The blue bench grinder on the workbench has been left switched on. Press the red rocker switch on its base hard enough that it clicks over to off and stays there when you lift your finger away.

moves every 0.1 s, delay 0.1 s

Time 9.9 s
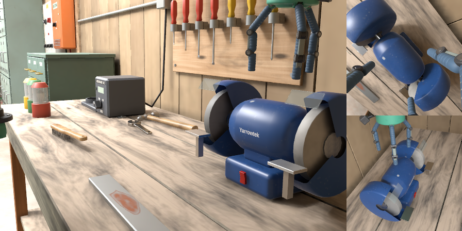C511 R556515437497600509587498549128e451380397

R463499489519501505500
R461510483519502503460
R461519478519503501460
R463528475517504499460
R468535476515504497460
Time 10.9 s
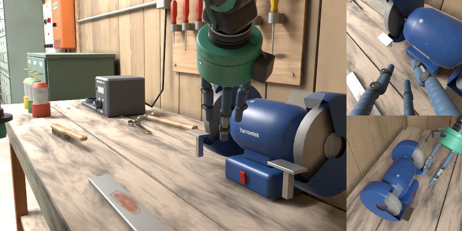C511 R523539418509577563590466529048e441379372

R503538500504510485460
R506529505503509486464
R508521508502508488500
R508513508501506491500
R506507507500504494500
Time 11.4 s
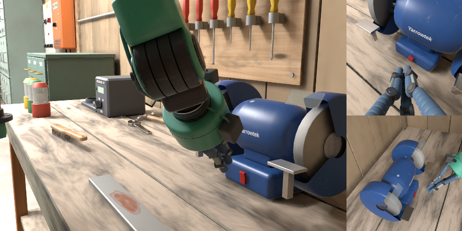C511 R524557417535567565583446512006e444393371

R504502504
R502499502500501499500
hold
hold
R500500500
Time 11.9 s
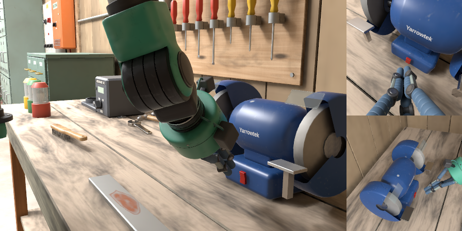C511 R526560420543564564580440507002e443395373

hold
hold
hold
hold
R501505504
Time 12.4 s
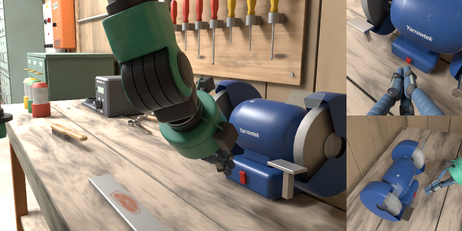C511 R526560420543564564579440507002e443395373

R502511509
R504515513
R506514514
R508512512
R508508509
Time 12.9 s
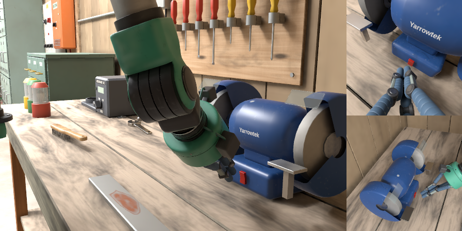C511 R528565424543564564580440507002e447400375

R508503506
R507500504
R506499503
R505499502
hold
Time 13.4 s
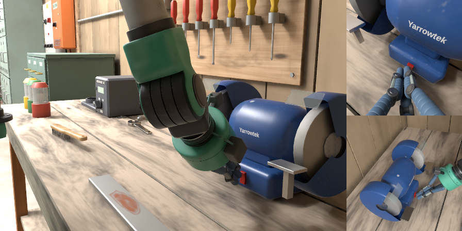C511 R531568428542564564580440508002e450402377

R503500502
hold
hold
R498497496
R492494490500500500540
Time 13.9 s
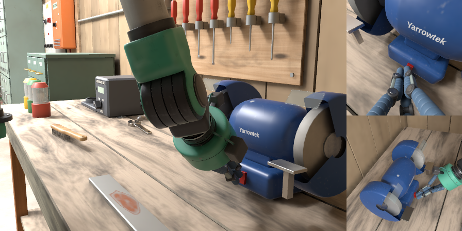C511 R532568428543564564580440507002e450403378

R483487481500500500540
R479480475500500500540
R480473472500500500540
R482471472500500500540
R485472475500500501540
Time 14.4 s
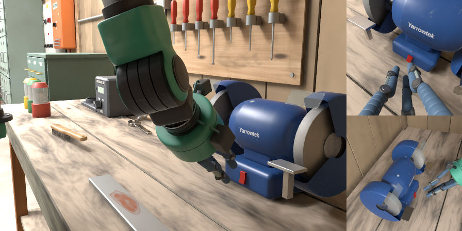C511 R525561419543564564579439507023e441395371

R489475480500499501540
R493482486500499500540
R496488491500500500540
R497495496
hold
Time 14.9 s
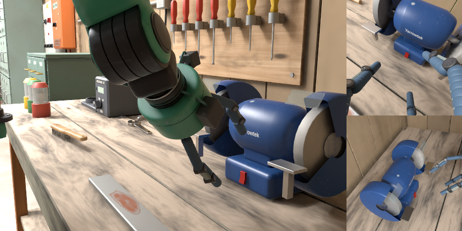C511 R519548408543564564579439507107e431386367

R500500500
hold
hold
hold
hold
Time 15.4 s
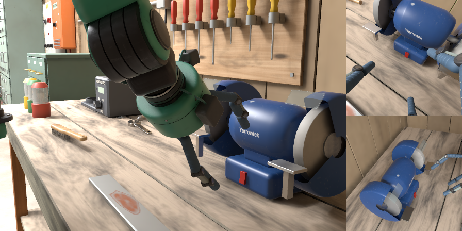C511 R518548407543564564579440507128e431385367

hold
hold
hold
hold
hold
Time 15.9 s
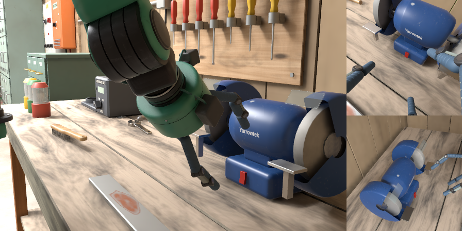C511 R518548407543564564579440507127e431385367

hold
hold
hold
hold
hold
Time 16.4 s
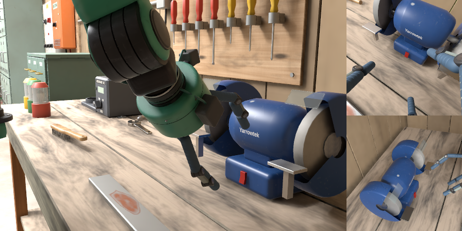C511 R518548407543564564579440507127e431385367

hold
hold
hold
hold
hold
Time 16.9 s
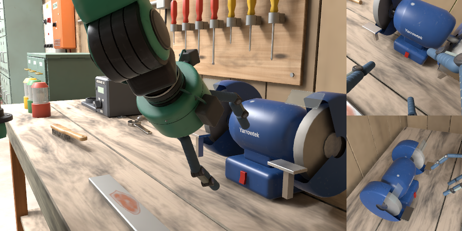C511 R518548407543564564579440507127e431385367

done
